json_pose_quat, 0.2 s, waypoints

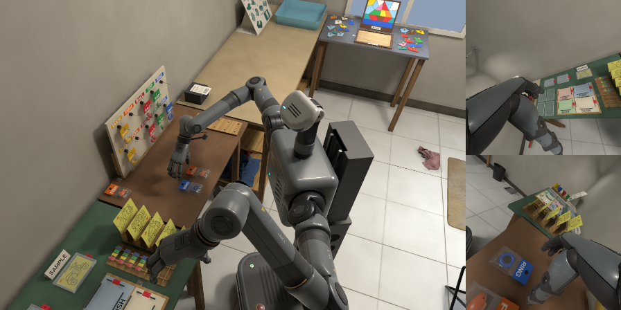R 471 -331 887, 3 -1 -100, 51 86 0, 87, tips 16 -5 124, 28 98 125, 6 98 124, -17 98 121. L 466 386 1355, 0 0 -100, -100 0 0, 96, tips 17 13 122, 29 -106 123, 6 -107 125, -18 -107 121. Base. Camera 414 778 2098, -11 -69 -71, -99 15 1
{"right": {"position": [0.471, -0.331, 0.887], "rotation": [0.018, 0.265, 0.964, -0.002], "gripper": 0.087, "thumb": [0.016, -0.005, 0.124], "index": [0.028, 0.098, 0.125], "middle": [0.006, 0.098, 0.124], "ring": [-0.017, 0.098, 0.121]}, "left": {"position": [0.466, 0.386, 1.355], "rotation": [0.000, -0.707, 0.707, 0.000], "gripper": 0.096, "thumb": [0.017, 0.013, 0.122], "index": [0.029, -0.106, 0.123], "middle": [0.006, -0.107, 0.125], "ring": [-0.018, -0.107, 0.121]}, "base": [0.000, 0.000, 0.000]}

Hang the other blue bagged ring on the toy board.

{"right": {"position": [0.476, -0.326, 0.863], "rotation": [0.004, 0.257, 0.966, 0.002], "gripper": 0.088, "middle": [0.006, 0.099, 0.124], "ring": [-0.017, 0.099, 0.121]}, "left": {"position": [0.467, 0.387, 1.355]}}
